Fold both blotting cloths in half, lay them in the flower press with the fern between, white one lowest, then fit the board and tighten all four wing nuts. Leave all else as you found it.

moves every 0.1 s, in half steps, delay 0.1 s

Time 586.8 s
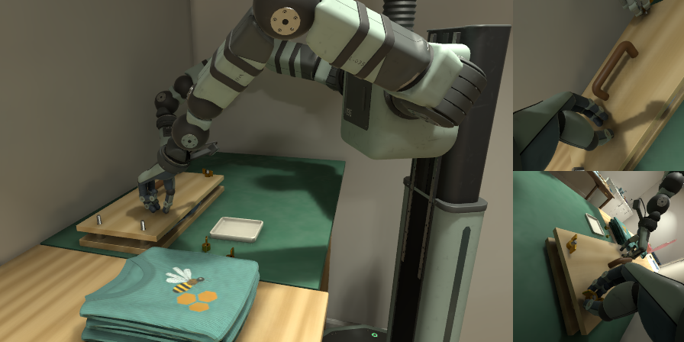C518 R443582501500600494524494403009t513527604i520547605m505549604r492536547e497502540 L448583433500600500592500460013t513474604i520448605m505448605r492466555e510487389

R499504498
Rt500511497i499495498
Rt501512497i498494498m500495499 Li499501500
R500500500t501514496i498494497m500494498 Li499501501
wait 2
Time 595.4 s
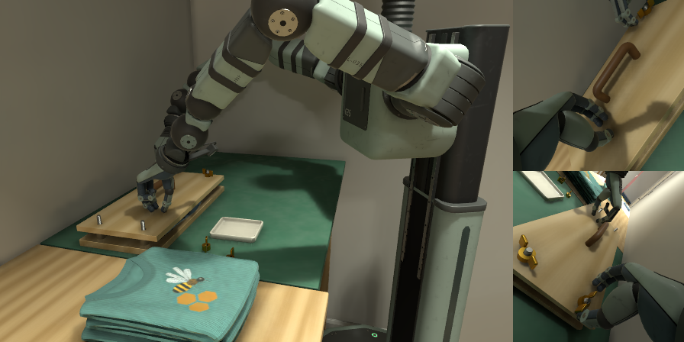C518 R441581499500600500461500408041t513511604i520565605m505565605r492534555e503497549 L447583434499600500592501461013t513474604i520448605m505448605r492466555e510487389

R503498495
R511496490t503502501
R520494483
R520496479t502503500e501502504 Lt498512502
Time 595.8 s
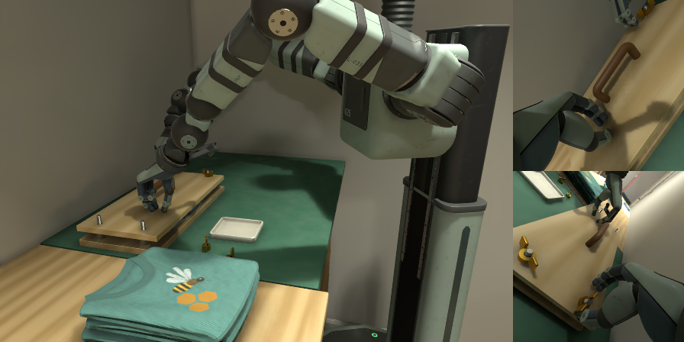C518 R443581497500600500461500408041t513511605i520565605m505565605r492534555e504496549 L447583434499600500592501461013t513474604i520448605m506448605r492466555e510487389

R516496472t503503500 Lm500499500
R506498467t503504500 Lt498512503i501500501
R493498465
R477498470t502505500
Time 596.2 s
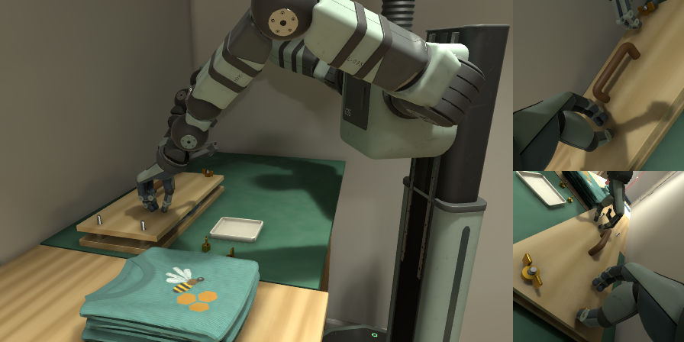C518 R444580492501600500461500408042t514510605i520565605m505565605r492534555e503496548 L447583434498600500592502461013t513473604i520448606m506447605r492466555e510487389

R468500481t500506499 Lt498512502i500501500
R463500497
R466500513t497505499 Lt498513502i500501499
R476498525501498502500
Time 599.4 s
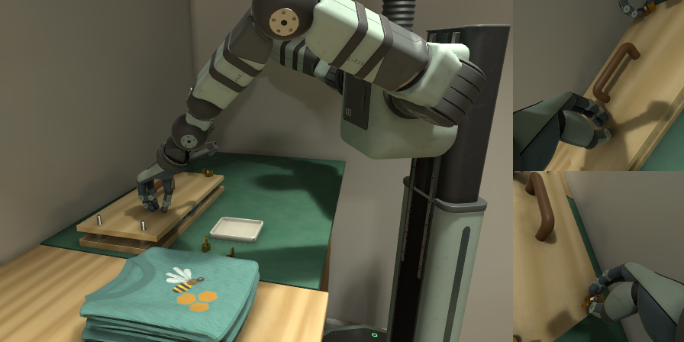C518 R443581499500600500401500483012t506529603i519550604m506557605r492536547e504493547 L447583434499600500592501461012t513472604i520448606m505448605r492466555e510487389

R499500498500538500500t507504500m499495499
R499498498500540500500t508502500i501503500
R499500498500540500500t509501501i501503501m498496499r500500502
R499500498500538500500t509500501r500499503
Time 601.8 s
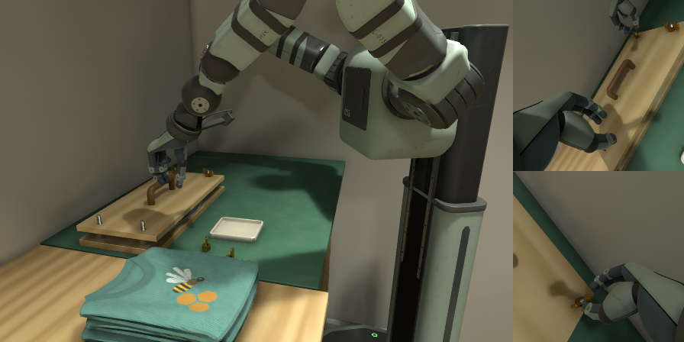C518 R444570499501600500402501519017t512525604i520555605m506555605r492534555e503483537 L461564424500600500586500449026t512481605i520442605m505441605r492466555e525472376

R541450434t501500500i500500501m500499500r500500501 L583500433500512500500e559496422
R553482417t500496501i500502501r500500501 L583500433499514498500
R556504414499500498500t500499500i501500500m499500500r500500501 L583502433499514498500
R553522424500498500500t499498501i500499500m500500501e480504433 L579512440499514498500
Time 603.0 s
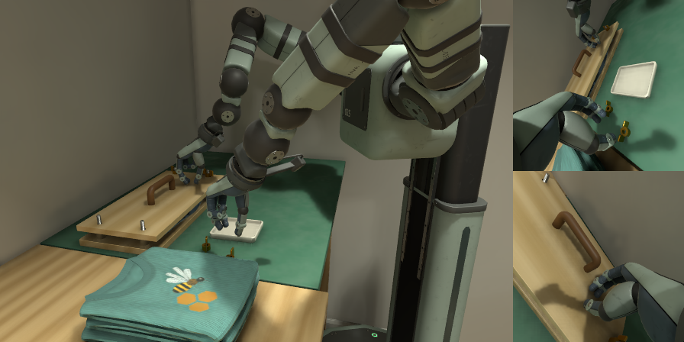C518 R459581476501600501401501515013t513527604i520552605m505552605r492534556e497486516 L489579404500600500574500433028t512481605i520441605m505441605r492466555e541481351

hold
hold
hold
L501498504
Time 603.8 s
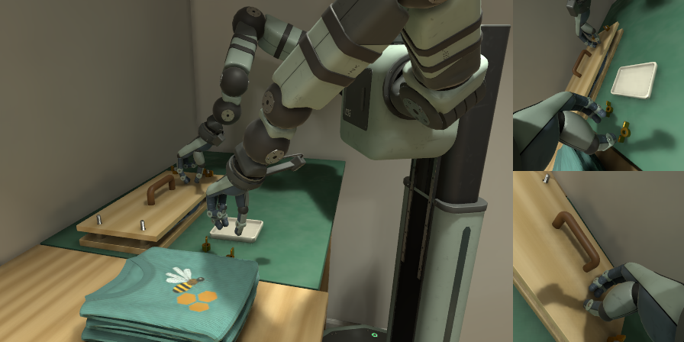C518 R459581477501600501401501514013t513527604i520552606m505552605r492534556e497485517 L488579404500600500574500433028t512481605i520441605m505441605r492466555e541480351

L501516502
L501532502
L501546502500498500500
L501552504
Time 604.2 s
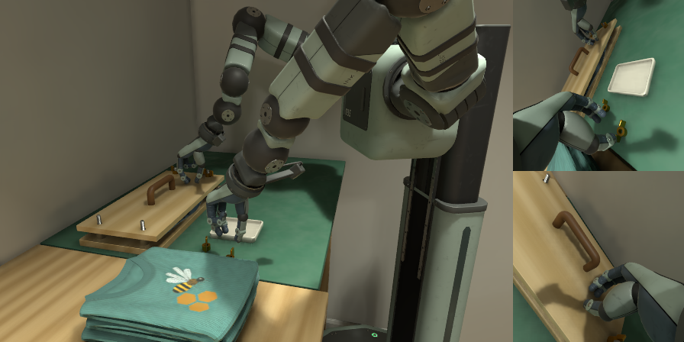C518 R459581477501600501401501514013t513527604i520552606m505552605r492534556e497485517 L488585404501600500574499433028t512481605i520441605m505441605r492466555e537484351

L501546504500498500500
L501534502501498502500
L501518502
L502506499500498500500
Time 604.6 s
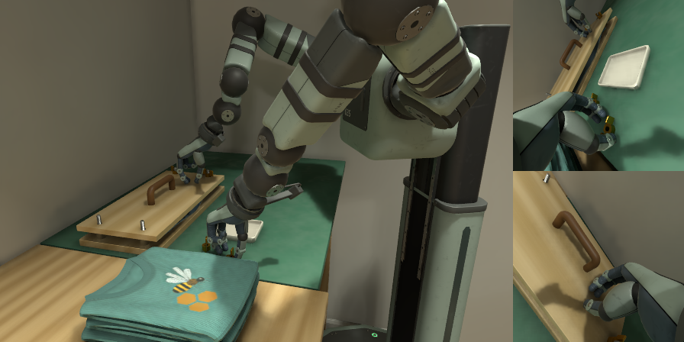C518 R459581476502600501401501514013t513527604i520552606m505552605r492534556e497485517 L488593404500600500575500434028t512481605i520441605m505441605r492466555e533490351

hold
hold
hold
L500502500
L499506498
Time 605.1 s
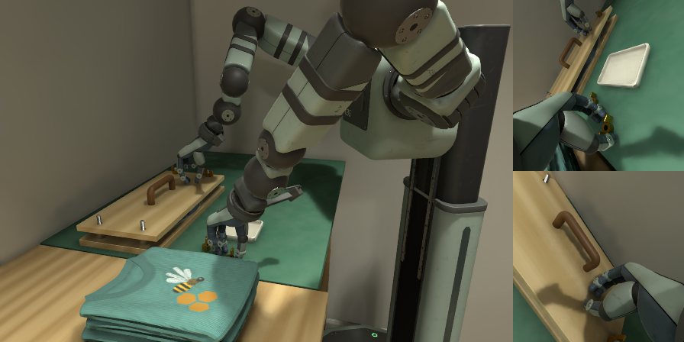C518 R459581477501600501401501514013t513527604i520552606m505552605r492534556e497485517 L488593404500600500576500435028t512481605i520441605m505441605r492466555e533490351

L499508498
L502510499
L503508501t500496500i500504500m500503500
L503498501t500494500i500505500m500505500
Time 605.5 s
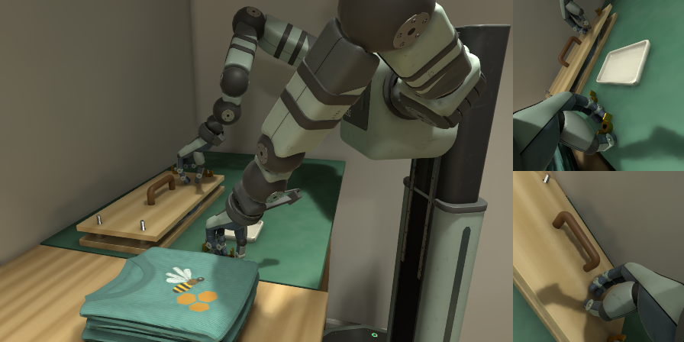C518 R459581477501600501401501514013t513527604i520552606m505552605r492534556e497485517 L487594404500600500576500435027t512481605i520442606m505442605r492466555e532491351

Li500505500
Lt500494500i500506500m500505500
Lt500496500i500505500m500505500
Lt500494500i500506500m500505500
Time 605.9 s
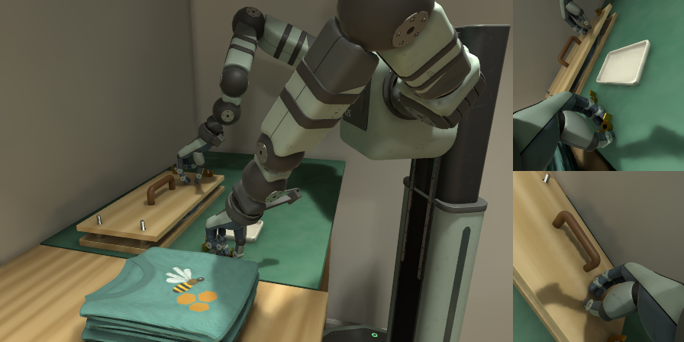C518 R459581476502600501401501514013t513527604i520552606m505552605r492534556e497485517 L487594404501600500576499435015t512476605i520448606m505447605r492466555e532491351

Lt500494500i500506500m500505500
Lt500499500i500503500m500505500
Li500500499m500505500
Lt501494499i499504499m500501500
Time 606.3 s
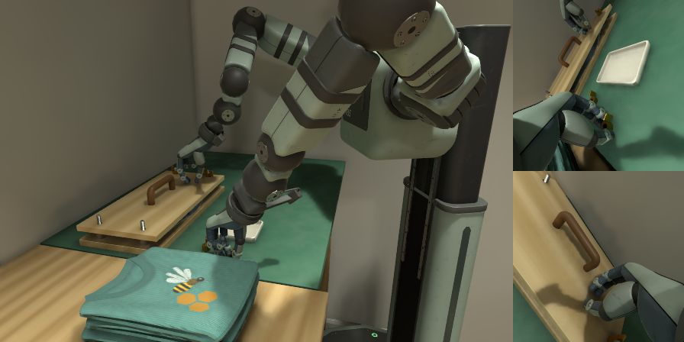C518 R459581477501600501401501514013t513527604i520552606m505552605r492534556e497485517 L487594404501600500576500435011t512475605i520451606m505452606r492466555e532491351

Lt501487496i499506498m500502498r500500499
Lt502482494i499509497m500504497r500500497
Lt502481494i498509497m500506497
Lt502483495m500507497
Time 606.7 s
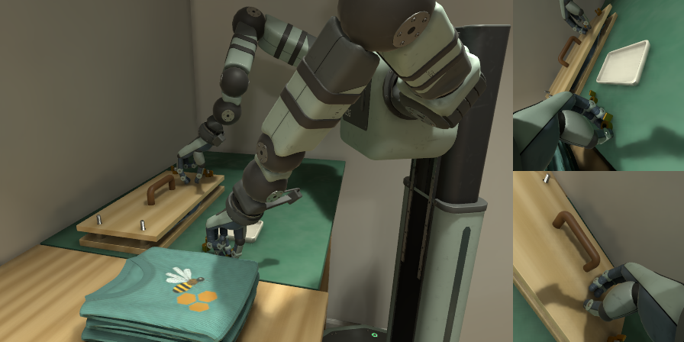C518 R459581476501600501401501514013t513527604i520552606m505552605r492534556e497485517 L487594404501600500576500435008t512472605i521452606m505452605r492466553e532491351

Li497510497r500500498
Lr500500498
hold
Lr500500498
L502488499
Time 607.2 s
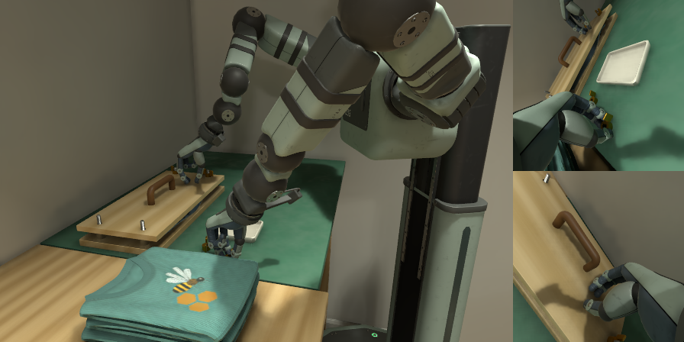C518 R459581477501600501401501514013t513527604i520552606m505552605r492534556e497485517 L487594404500600500576500435008t512472605i520452606m505452605r492466550e532491351

L502466499
L501442502500492500500t503483494r500499498
L497426503500476500500
L494424506500462500500
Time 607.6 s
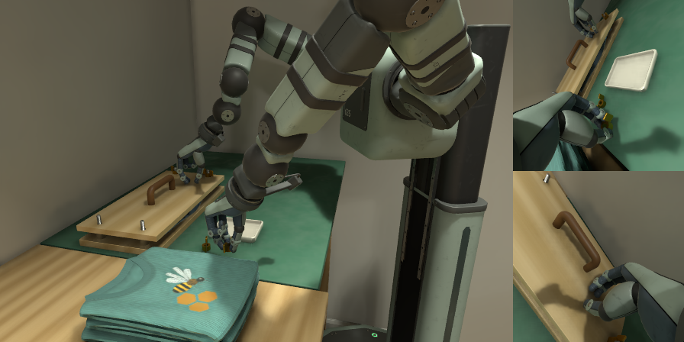C518 R459581476501600501401501514013t513527604i520552606m505552605r492534556e497485517 L487584404501600500581500441008t512472605i520451606m505452605r492465548e537483352

L489432506500450500500
L484444508500444500500i498510496r500499499
L472460511500440500500
L460478513500440500500
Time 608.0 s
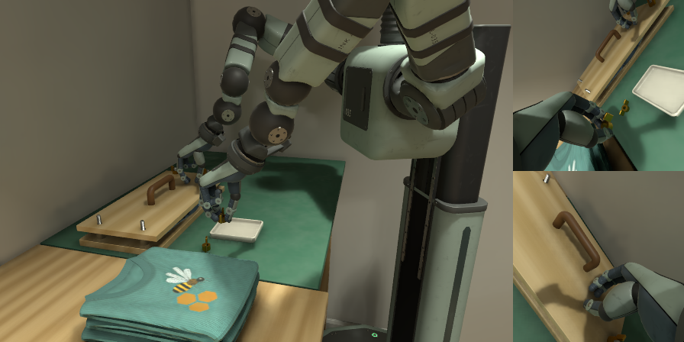C518 R459581476501600501401501514013t513527604i520552606m505552605r492534556e497485517 L483572405500600500597500476008t512472605i520451606m505452605r492465547e537470363

L449492517500440500500
L443498519500440500500
L443502519500440500500
L443502519501442502500
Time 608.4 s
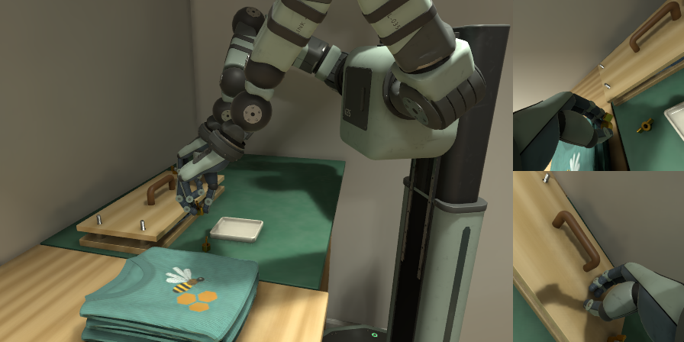C518 R459581477502600501401501515013t513527604i520552606m505552605r492534556e497485517 L471571408501600500598499520008t512472605i520451606m505451605r492464547e526467385

L443502519501442502500
L444502516503440501500
L444502516503440501500t504484495m499508496r500499500
L442500517500442500500
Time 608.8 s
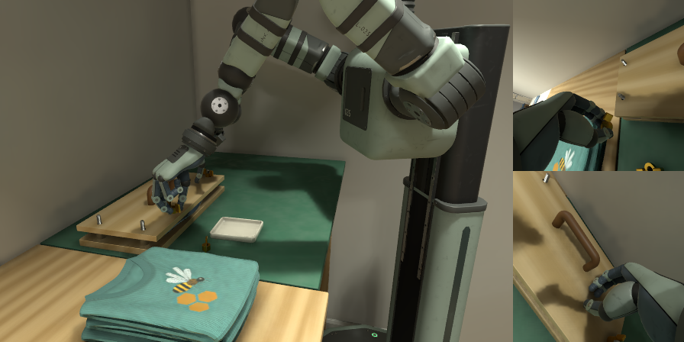C518 R459581477501600501401501514013t513527604i520552606m505552605r492534556e497485517 L458572411500600501580499559008t512472605i520451606m505452605r492464547e517473402

L444500516500444500500
L450500514501450502500
L461500511501460502500
L477498507501474502500m500506497
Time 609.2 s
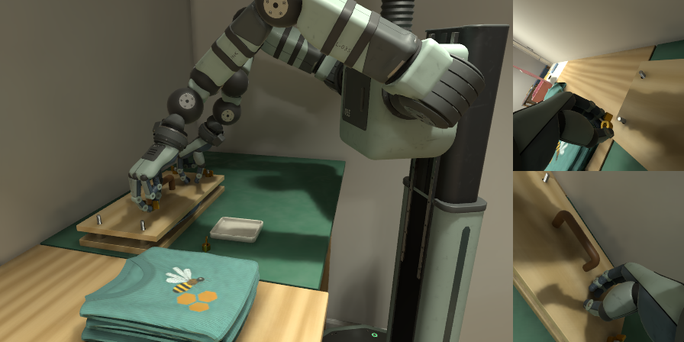C518 R459581477502600501401501514013t513527604i520552606m505552605r492534556e497485517 L447572414500600501553499585008t513472605i520451606m504452605r491463547e511484416

L491498503
hold
hold
L503498497500500500500
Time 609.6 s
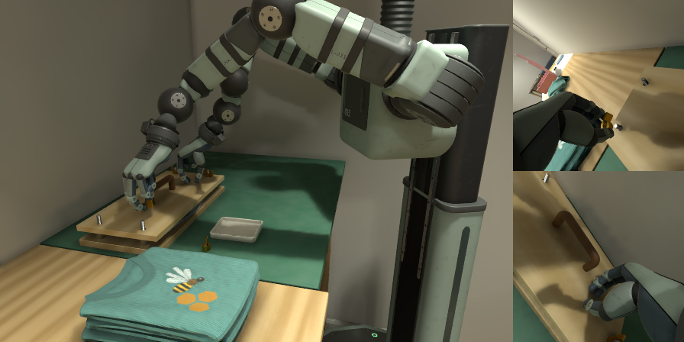C518 R459581477501600501401501514013t513527604i520552606m505552605r492534556e497485517 L445572414500600501549499587008t513472605i520451606m505452605r491463547e510486418

hold
L502498499t502484494
R502502499
R502506499
R502510499
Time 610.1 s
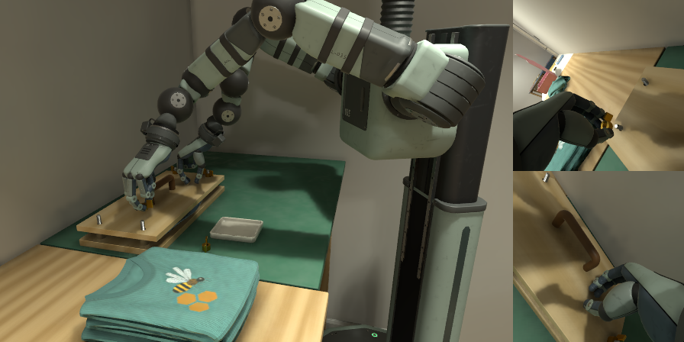C518 R459582477502600501401501515013t513527604i520552605m505552605r492534556e496486517 L445572414500600500549500587008t513472605i520451606m505452605r491463547e510486418

R502512499
R504514499
R504516499
R504518499i501501500
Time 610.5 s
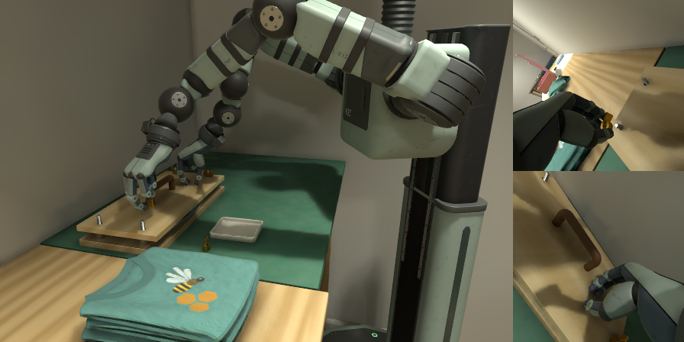C518 R459582477500600500401500515012t513527604i519551605m505552605r492534556e496486517 L446572414500600500549500587008t513472605i520451606m505452605r491463547e510486418

Rt500499501
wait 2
Ri500502501
hold
Rm500501500 Lt501484495
Rt502498501 L499500498
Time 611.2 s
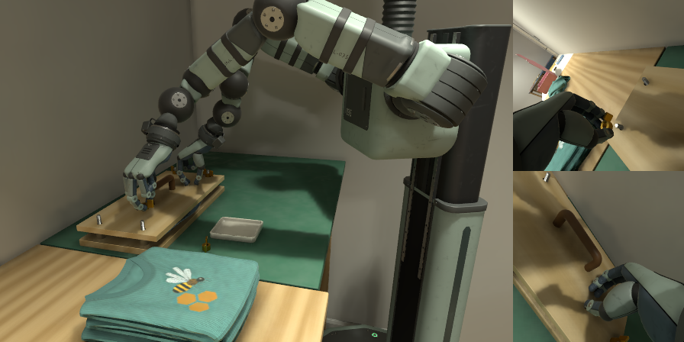C518 R459582476501600500401501515012t511527604i520551605m505552605r492534556e496486517 L446572414500600501549500587008t513472605i520451606m505452605r491463547e510486418

L497504497499500503500
Rt503498501 L495506497
L495508497499500503500
Rm500499500 L495508497499500503500
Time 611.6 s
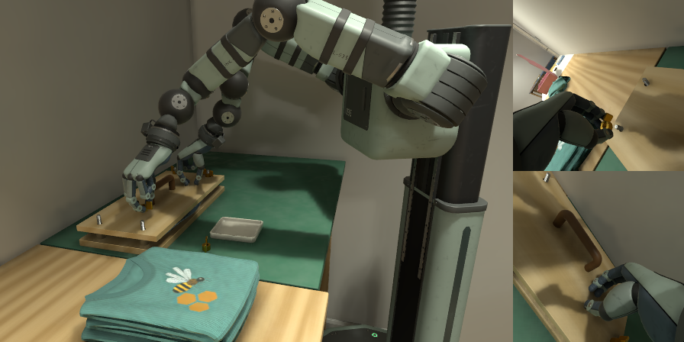C518 R459582476501600500401501515012t511527604i520551605m505553605r492534556e496486517 L445573414499600500549501587008t511472605i520452606m505452605r491463547e510487418

Rt503497501i501503500 L497510497499500503500
Rt504497501 L497510499
Ri501503501 L500510500
Ri500502501 L500510500
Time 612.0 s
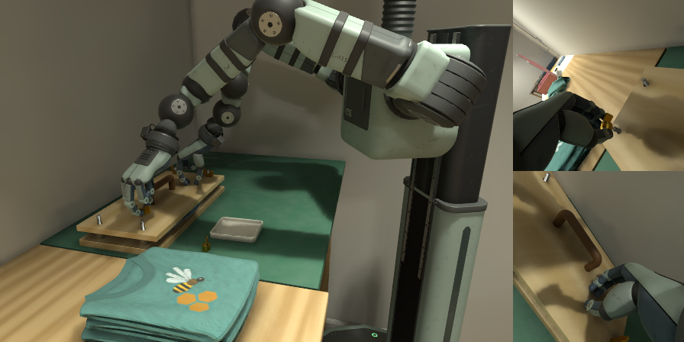C518 R459582476501600500401501514013t512527604i520553605m505552605r492534556e496486517 L444575413497600499549502587008t511472605i520452606m505452605r491463547e509489418

L499510498
Rt504497501 L499510498
L500510500
L500510500
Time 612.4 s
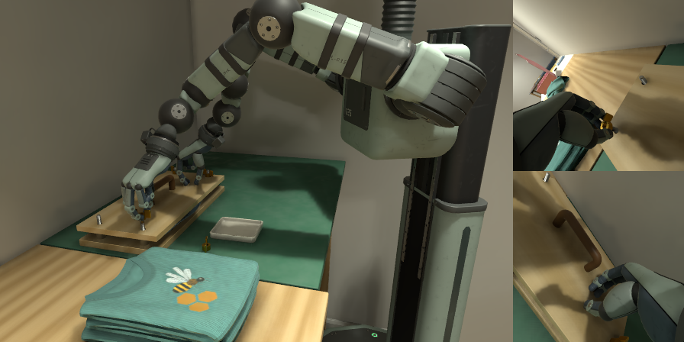C518 R459582476501600500401501514013t512527604i520552605m505552605r492534556e496486517 L444577413497600499549502587008t511472605i520452606m505452605r491463547e508490418

Rt505497501 L500510500
L500510500
L500512500
L500512500t504484495i498510496
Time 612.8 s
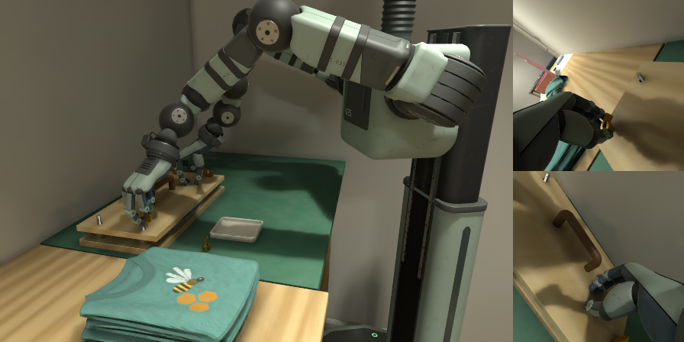C518 R459582476501600500401501514013t512527604i520552605m505552605r492534556e496486517 L444580413497600499549502587008t511472605i520452606m505452605r491463547e508492419

Rt506496501 L500510500
L500508500
hold
Ri499502500
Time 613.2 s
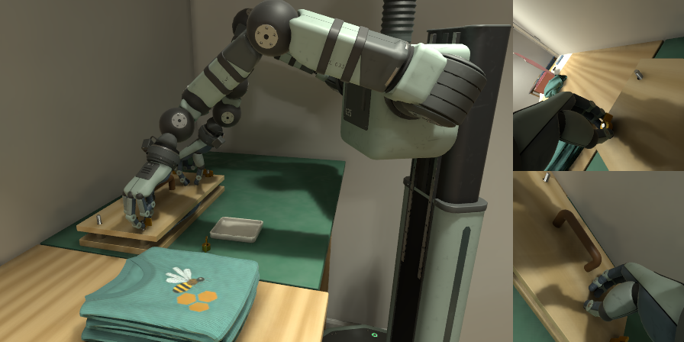C518 R459582477501600500401501514013t512527604i520553605m505552605r492534556e496486517 L444581413497600499549502587008t512473605i520452606m505452605r491463547e507493419

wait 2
Ri500501501 Lt501491497i499505498m500503498
Rt506496502 Lt500499500i500501500m500501500
Rt502501500i501500500m500499499 Lt500501500i500499500m500499500
Rt501508498i500497499m500497499r500500498
Rt501509498i500496499m500496499 Lt500501500i500499500m500499500
Rt501507498i500497499m500498499r500500497 Lm500499500
